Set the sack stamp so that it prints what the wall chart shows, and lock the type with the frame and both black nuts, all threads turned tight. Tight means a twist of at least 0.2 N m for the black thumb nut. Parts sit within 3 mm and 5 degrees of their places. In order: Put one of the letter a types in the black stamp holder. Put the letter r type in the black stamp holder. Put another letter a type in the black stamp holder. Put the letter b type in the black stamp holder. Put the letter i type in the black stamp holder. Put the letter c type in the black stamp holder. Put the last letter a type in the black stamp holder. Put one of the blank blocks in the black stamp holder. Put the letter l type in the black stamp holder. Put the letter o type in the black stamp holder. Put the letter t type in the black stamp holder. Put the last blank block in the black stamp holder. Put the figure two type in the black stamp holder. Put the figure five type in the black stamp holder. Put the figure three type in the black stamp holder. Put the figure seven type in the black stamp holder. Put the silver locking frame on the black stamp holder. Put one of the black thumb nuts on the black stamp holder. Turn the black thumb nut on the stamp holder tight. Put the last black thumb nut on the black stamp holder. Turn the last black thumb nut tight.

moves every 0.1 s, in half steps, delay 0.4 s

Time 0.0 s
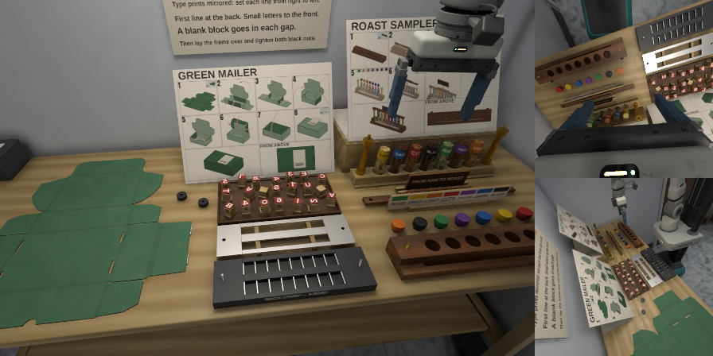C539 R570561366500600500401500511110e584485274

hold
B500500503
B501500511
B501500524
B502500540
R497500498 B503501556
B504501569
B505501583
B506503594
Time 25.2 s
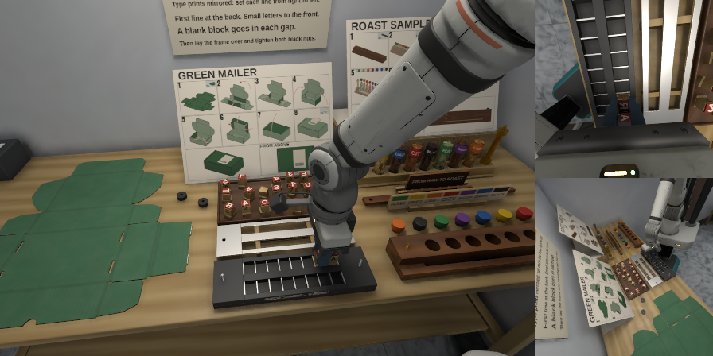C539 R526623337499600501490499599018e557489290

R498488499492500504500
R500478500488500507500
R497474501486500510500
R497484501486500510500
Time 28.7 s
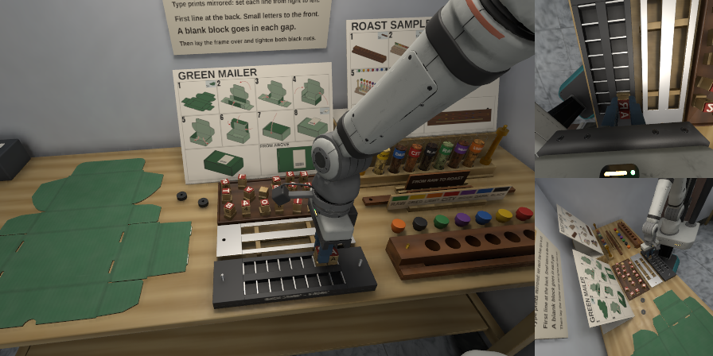C539 R525620337495600493490506599018e559489290

hold
hold
hold
R500502500498500499500
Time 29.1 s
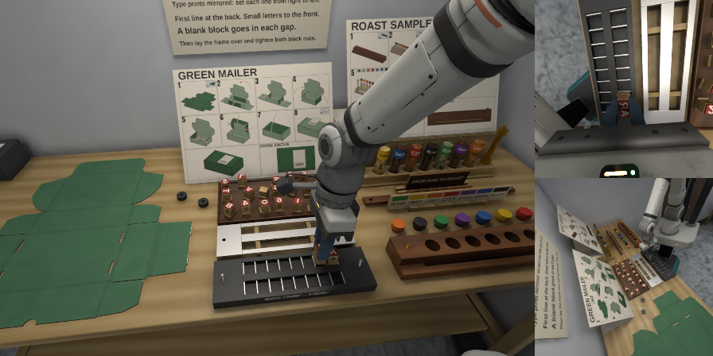C539 R525619337492599489490510599018e559489291

R503506502
R505508503
R503508502
R501506503
R502506504
R504504505
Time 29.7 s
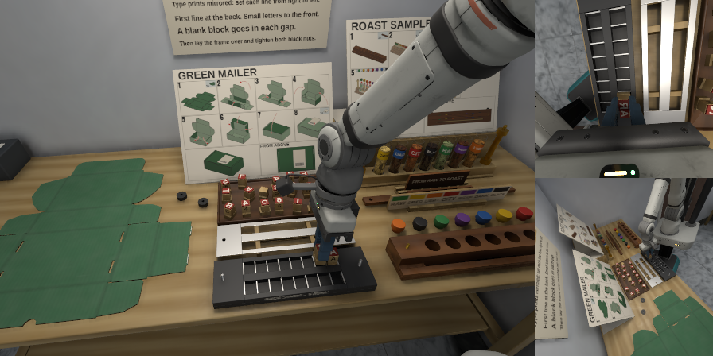C539 R526620338492599488490511599018e559490292

R502506504506500499500
R502508504511500495500
R502510501513500492500
R502512501514500490500
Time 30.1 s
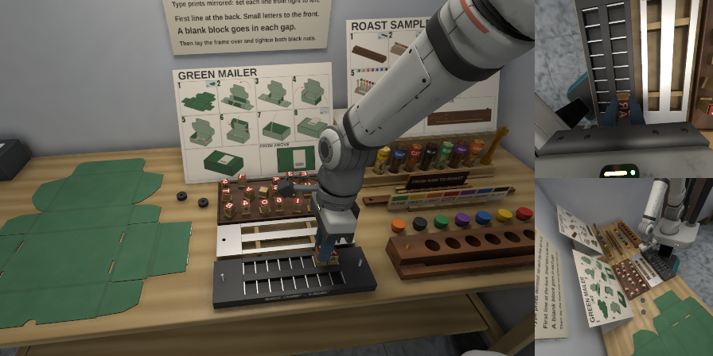C539 R526621338492599487490512599018e559490293

R502514501514500490500
R502512501513500492500
hold
hold
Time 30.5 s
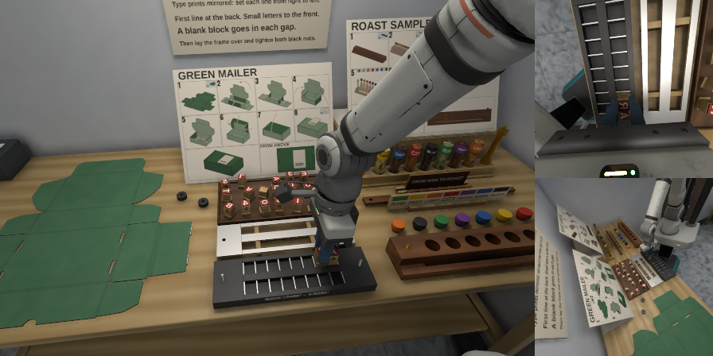C539 R526623337496600495490505599018e558490292

R501498503497500501500
R501488503493500503500
R500478500488500507500
R498474499486500510500
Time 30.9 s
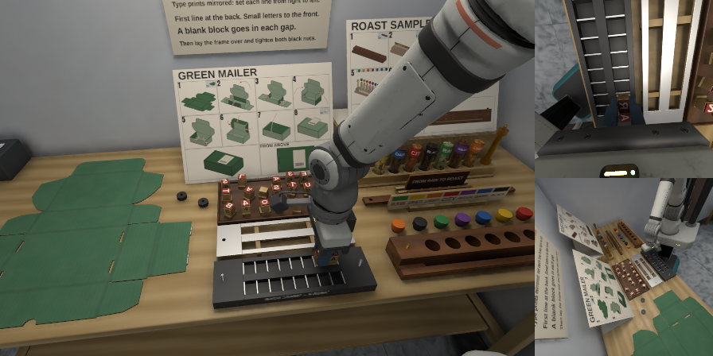C539 R526623337499600500490500599018e557490290

R497482498487500508500
R496494499491500506500
R498500499495500504500
R500500500
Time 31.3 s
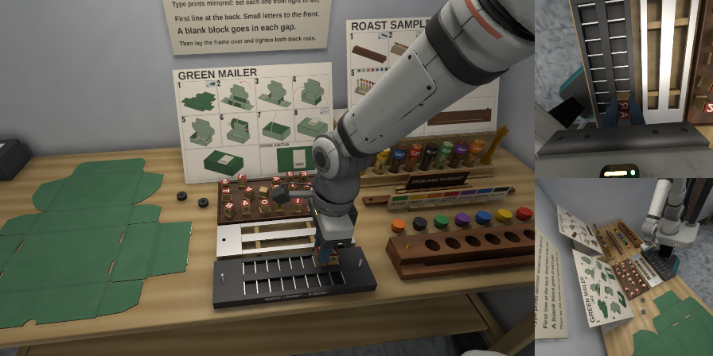C539 R526620337495600493490507599018e559489290

hold
hold
hold
R502502501
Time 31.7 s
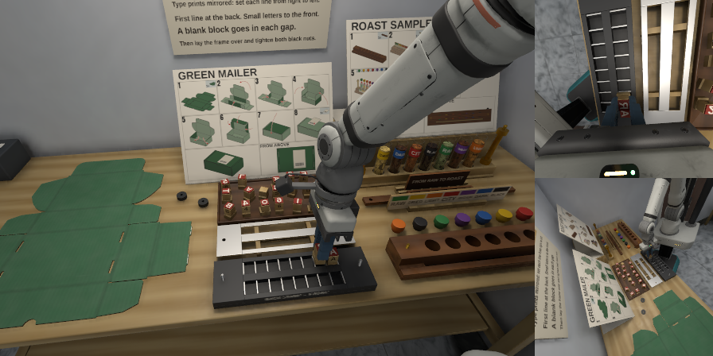C539 R525619337492599488490511599018e559489291

R503506502
R505508503
R505508503
R502506504
R502506504
R504506505
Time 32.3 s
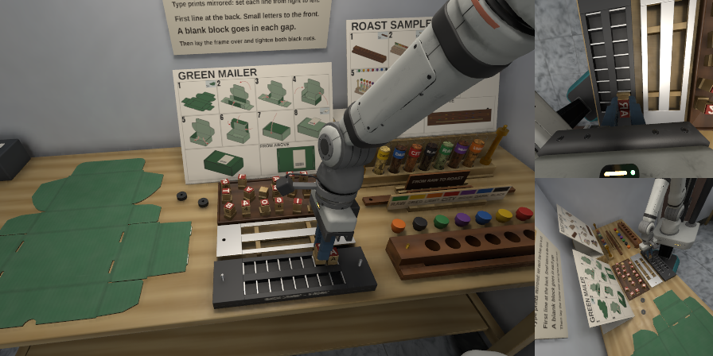C539 R525620338492599488490511599018e559490292

R504506505504500498500
R504508505509500494500
R502512504513500492500
R502514504514500490500
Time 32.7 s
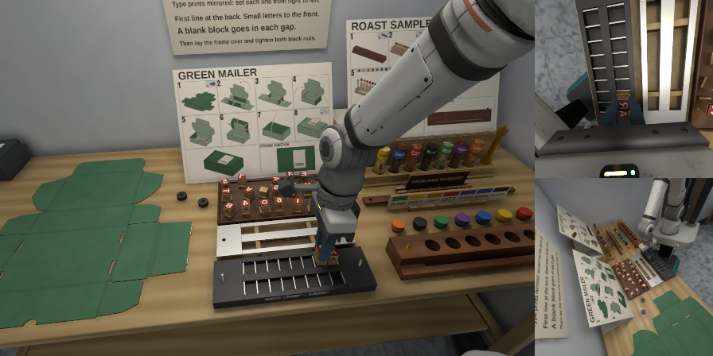C539 R526621338492599488489512599018e559490293

R502514504514500490500
R502514504514500490500
hold
hold
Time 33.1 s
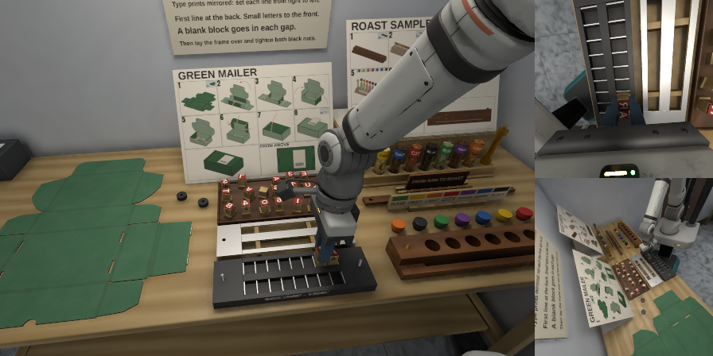C539 R526622338494600493490507599018e558490292

R504506505501500498500
hold
hold
R502498504500500500500
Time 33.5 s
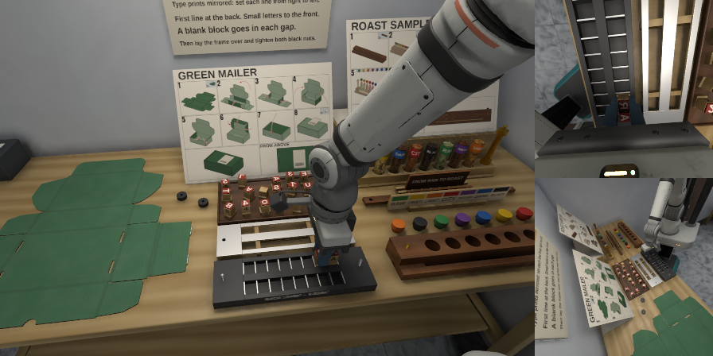C539 R526623337499600499490501599018e557490291

R502488504496500502500
R500478500488500507500
R498474499484500509500
R497482498487500508500
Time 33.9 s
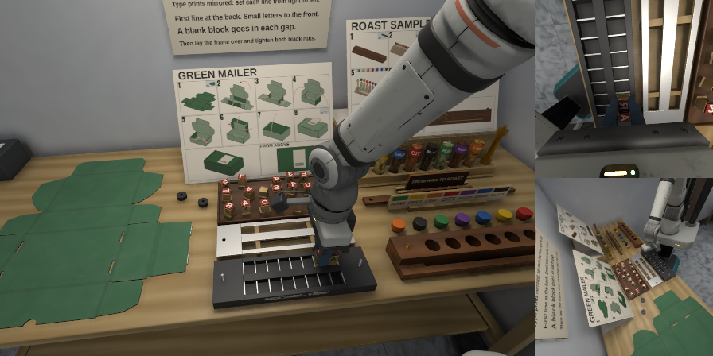C539 R526623337499600499490501599018e557490291

R496492499491500506500
hold
hold
hold
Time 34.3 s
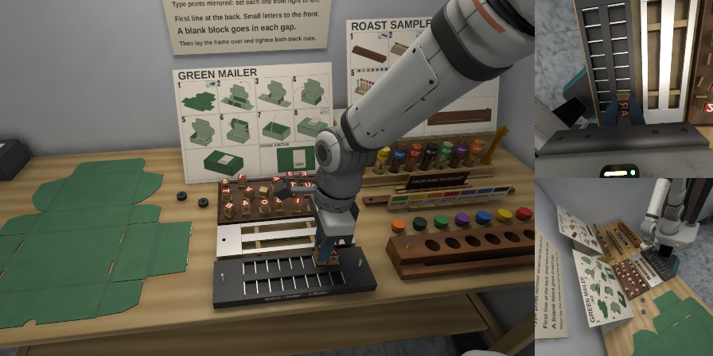C539 R525619337494599490490509599018e559489291

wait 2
R503502499499500502500
R503506499498500503500
R503508502
R502506501
R502504501502500501500
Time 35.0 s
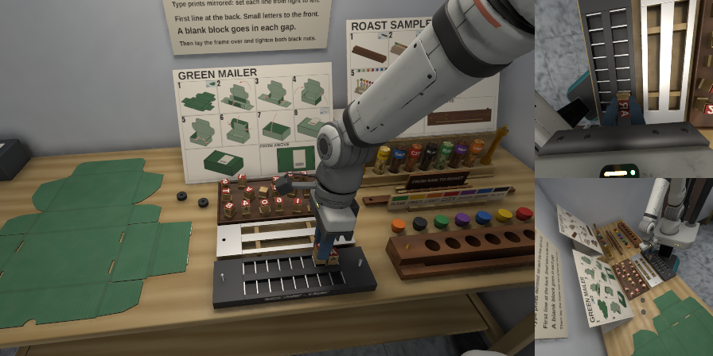C539 R525619337492599488489511599018e559489291

R503504502
R502504504503500499500
R501508503505500496500
R500508500509500494500
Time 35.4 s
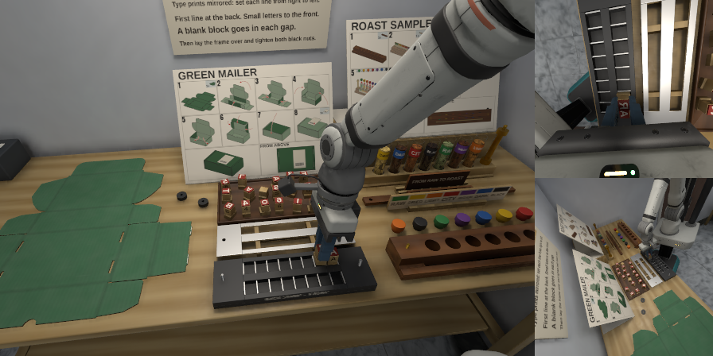C539 R526620337491599487489512599018e559490292

R501508498512500493500
R501510498513500492500
R499510497513500492500
R499508497509500494500
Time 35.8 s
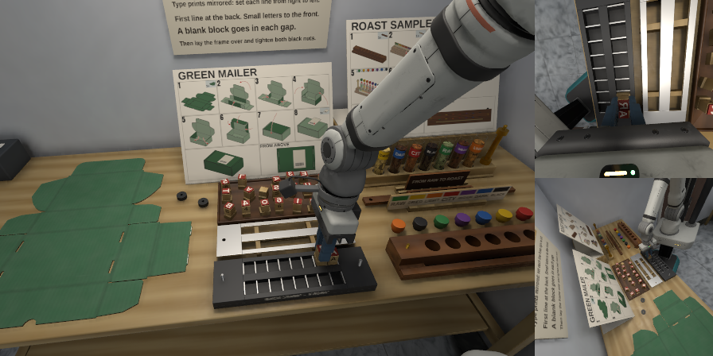C539 R526622338492599490490509599018e559490292

hold
R500502500
hold
R500502500500500500510
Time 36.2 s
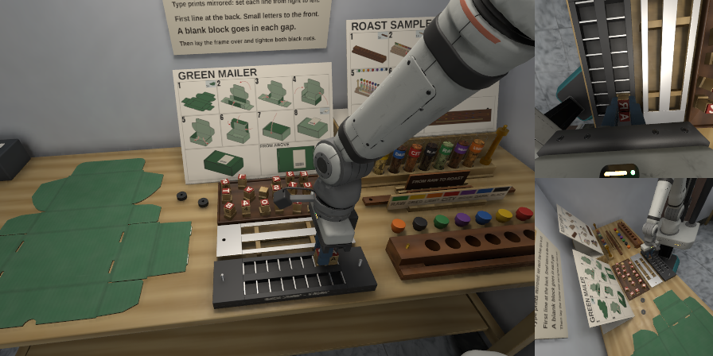C539 R526623337497600499490501599018e557489290

R500502500500500500509
hold
hold
hold
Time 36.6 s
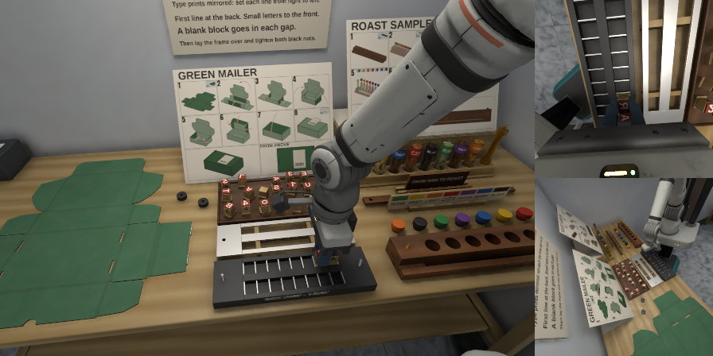C539 R526623337498600500490500599018e557489290

R500492500
R500480500
R501466503500496500500
R498458511500492500500
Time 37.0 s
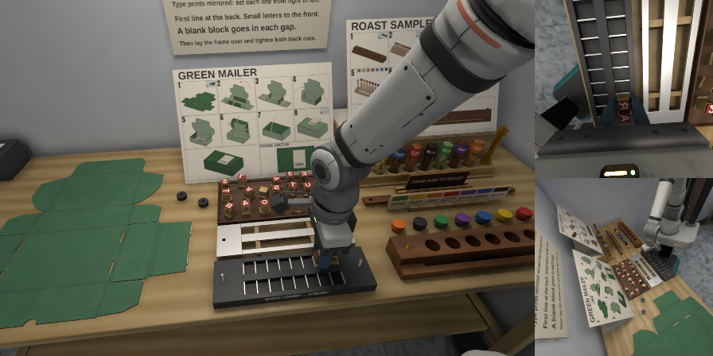C539 R526624337498600500490500599027e557489290

R490464529500476500500
R480482554501456498500
R471496582501434498500
R464500604501416498500
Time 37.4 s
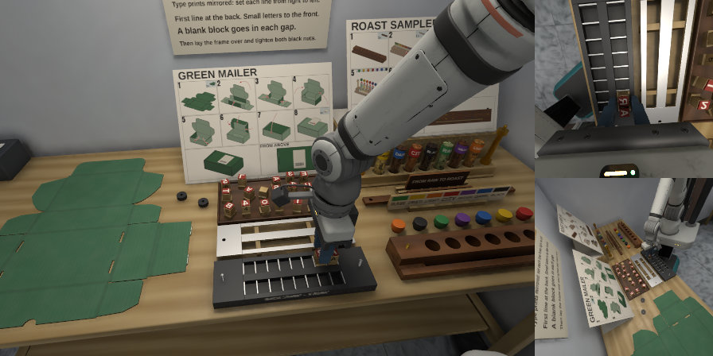C539 R525617338498600500487500599027e560488286

R462500614501404498500
R461500619503400499500
R460500620503400499500
R458498619501400498500
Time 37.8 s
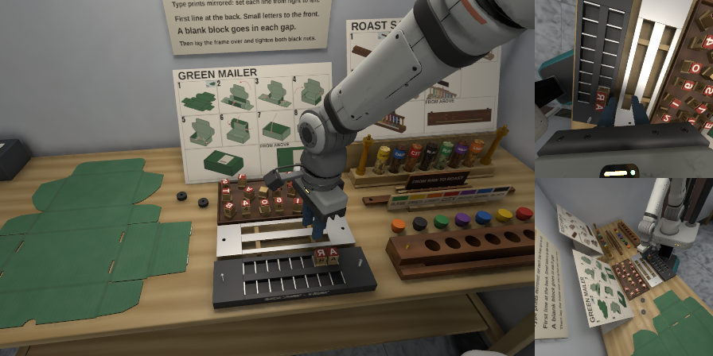C539 R520615354499600500445500584027e555492296

R461500611501406498500
R466506600502416501500
R475510577502436501500
R483514551502458501500
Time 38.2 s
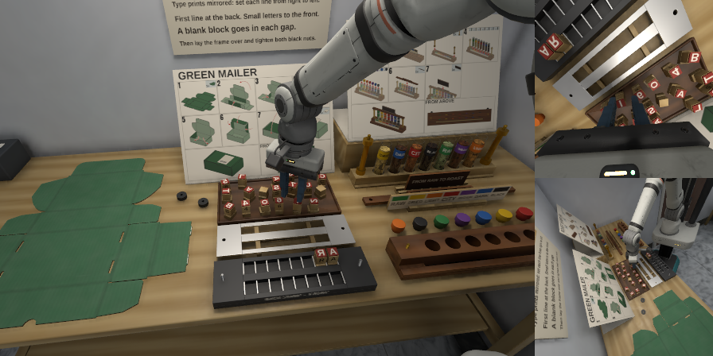C539 R511615379500600500404500526027e548502312

R490510525502478501500
R497504508
R500500500501498498500
R500500500
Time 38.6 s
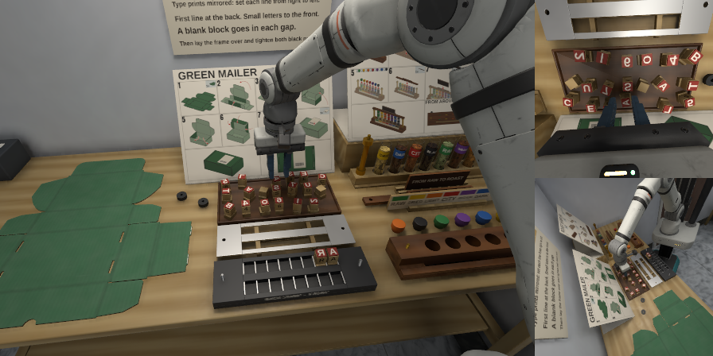C539 R506617396500600500402500479027e544512323

R500500500500500500500
hold
hold
hold
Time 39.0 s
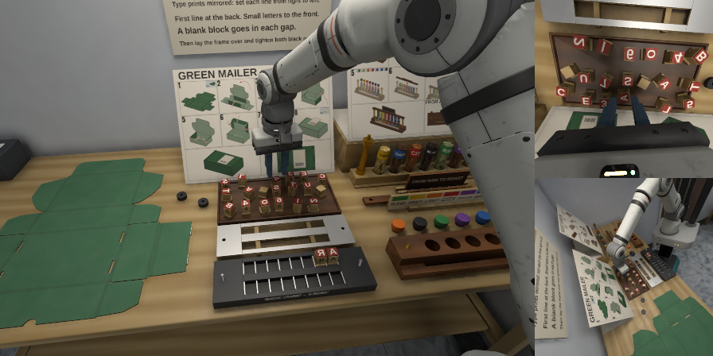C539 R505618397500600500403500475027e543513324

R500522500
R500542500500502500500
R500544500
R500526500
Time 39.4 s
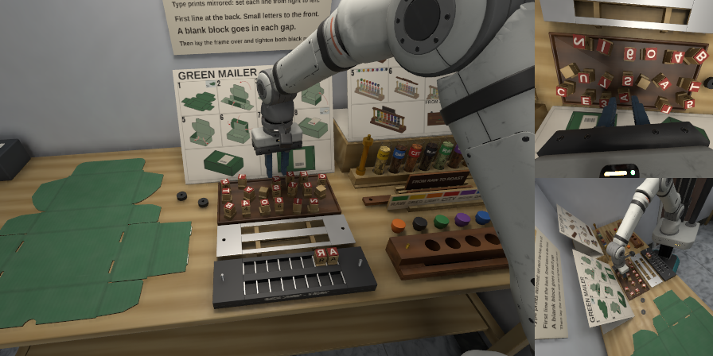C539 R505618397500600500403500475027e543513324

R501512498
hold
R500500500
R500498500500500500473
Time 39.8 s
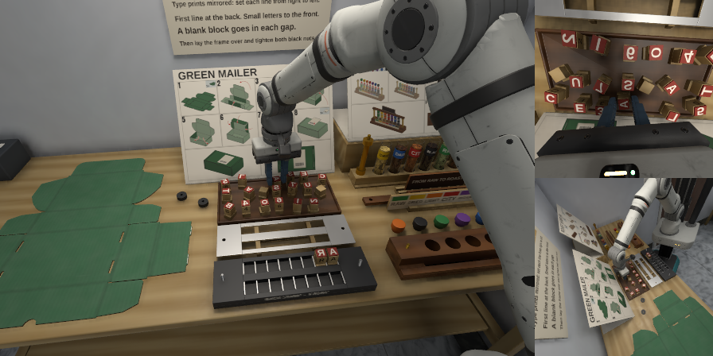C539 R505625397500600500403500476027e542516326

hold
hold
hold
hold
hold
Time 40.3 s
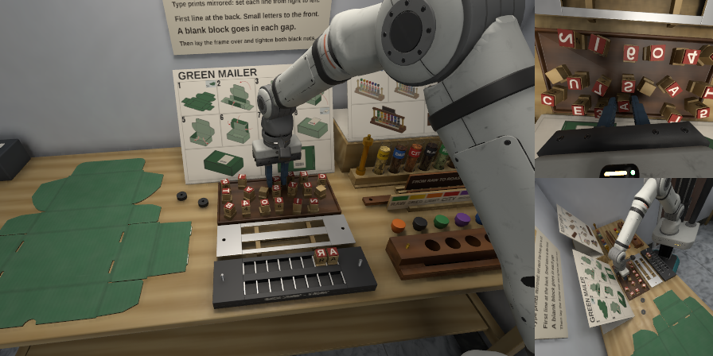C539 R505626397500600500403500476024e542516326

R500486500
R500470500
R501448498
R502436497500498500500
R505444482499488502500
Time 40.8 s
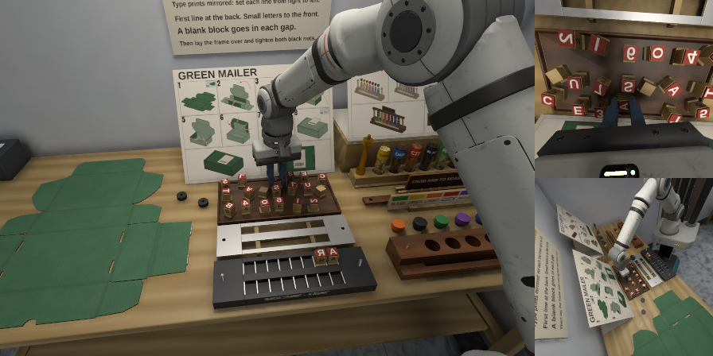C539 R505626397500600500403500476018e542516326

R510466461497474501500
R515486431496456502500
R520494405495438504500
R527498385496424507500
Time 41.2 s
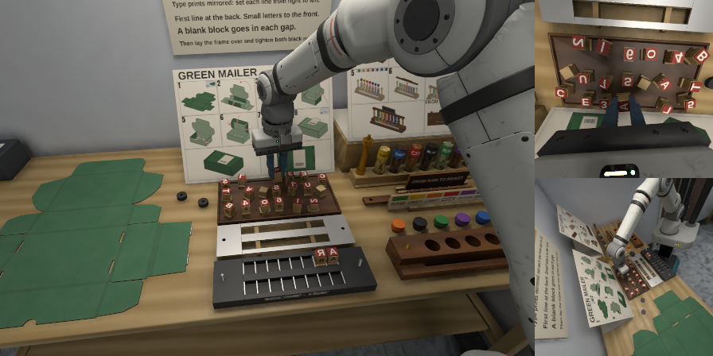C539 R506615396500600500403500474018e544511322

R528500376494414508500
R530500373494410508500
R529500375493410510500
R528500379495416511500
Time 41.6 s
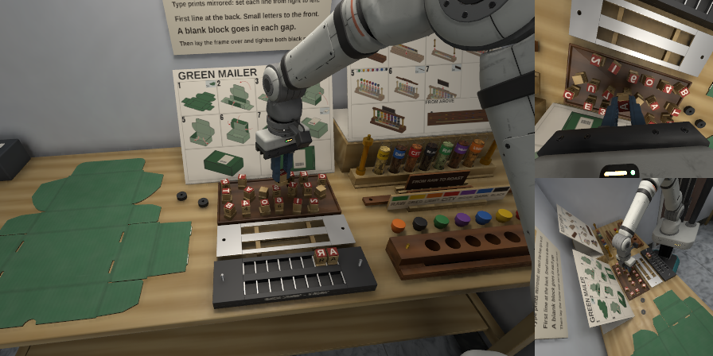C539 R509612380498600498419497442018e549501310

R526500390498424511500
R521502411499442509500
R514508437498460506500
R508522467498478503500
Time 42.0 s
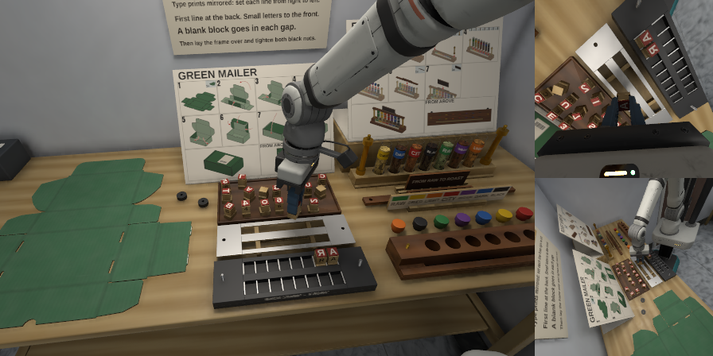C539 R515612354494599492471491405018e556492295

R502534487
R501532498500498500500
R500522500
R500510500
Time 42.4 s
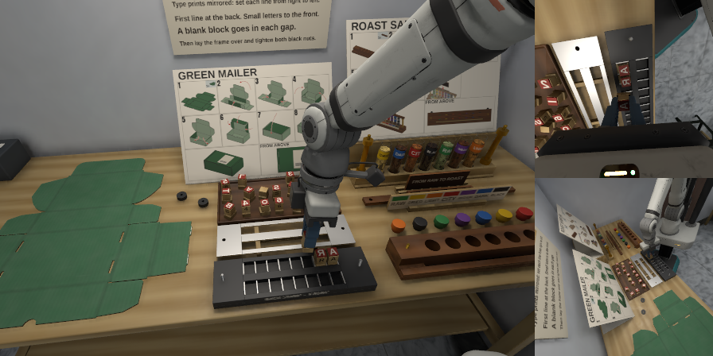C539 R519613337492599489509490401018e559488288

hold
hold
hold
hold
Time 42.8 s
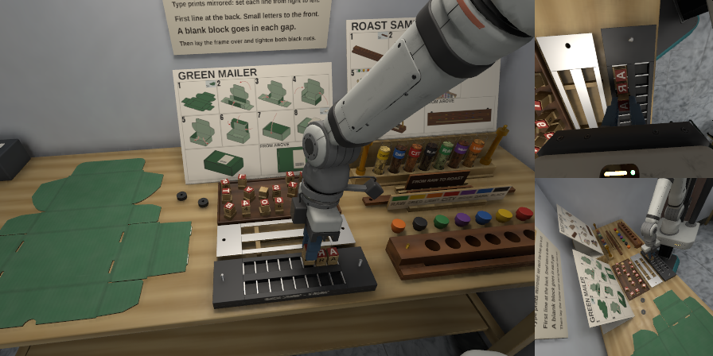C539 R519619336492599488511489401018e557490291

R500486500
R500472500
R501462503500502500500
R498464511498508499500
R492478533499520497500
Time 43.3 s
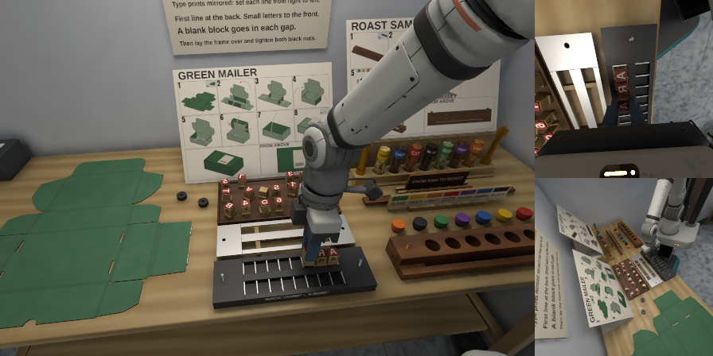C539 R519618337492599488511489401018e557490291

R487492559500536493500
R479500589499558490500
R474500610502574489500
R472500624505584489500
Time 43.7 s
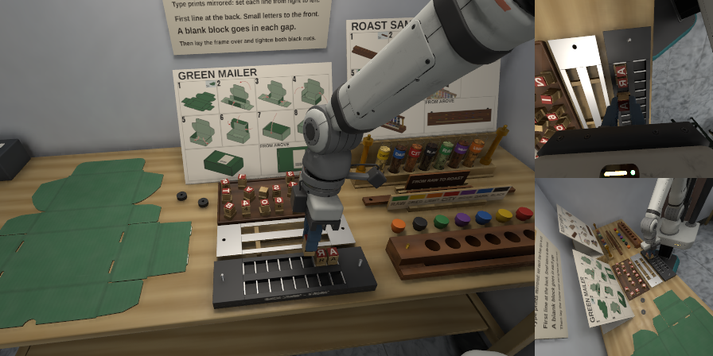C539 R518611340492599489504489401018e559488289

R473500626505590489500
R472500628507592490500
R471500625508590491500
R473498612507578493500
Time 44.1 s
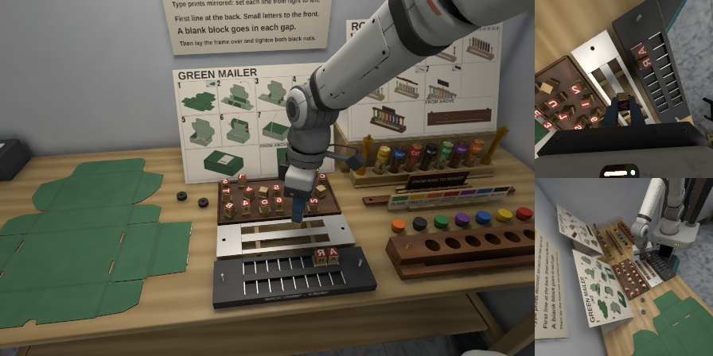C539 R514611361495600493455491411018e553495301

R477500595505564496500
R484512567504544498500
R490524539503526499500
R496538517
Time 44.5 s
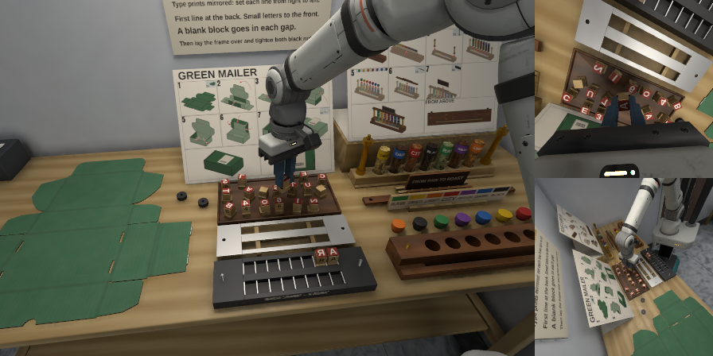C539 R508611387499600498411499455018e547505316

R498546506502502501500
R500540500
R501524498
R501508498
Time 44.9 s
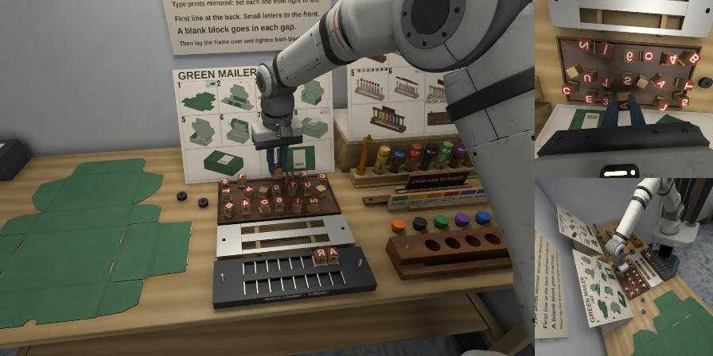C539 R505616397500600500403500476018e543513323

R500502500
R500500500
hold
hold
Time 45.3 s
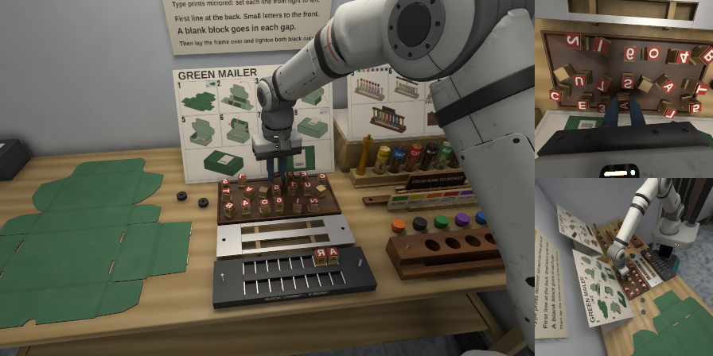C539 R506622397500600500403500476018e543515325

hold
R500502500
R500506500
R500510500
R500512500
R500512500
R500512500
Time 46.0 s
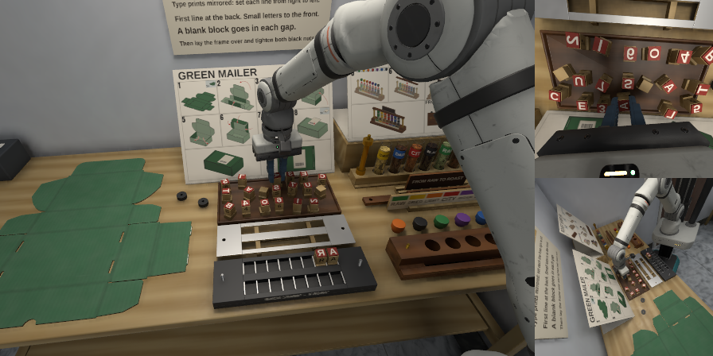C539 R506623397500600500403500475018e543515325

R500512500
R500500500
hold
hold
